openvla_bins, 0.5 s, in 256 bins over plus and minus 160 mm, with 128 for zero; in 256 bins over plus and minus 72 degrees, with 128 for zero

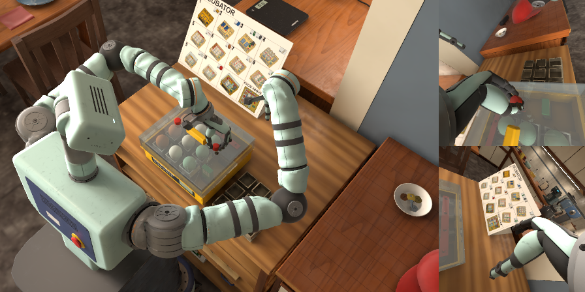R 141 -124 1153, 0 55 84, 6 -83 55, 81, tips 13 -10 103, 17 89 104, 4 89 105. L -9 1 1185, -14 73 67, -99 -8 -11, 15, tips 13 -24 105, 18 -51 106, 3 -53 105. Base. Camera 1999, 0 -55 -84

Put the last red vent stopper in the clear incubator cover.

128 128 128 128 128 128 255 128 128 128 128 128 128 128 128 128 130 133 135 129 127 129 1 128 128 128 128 128 128 128 128 128 128 128 128
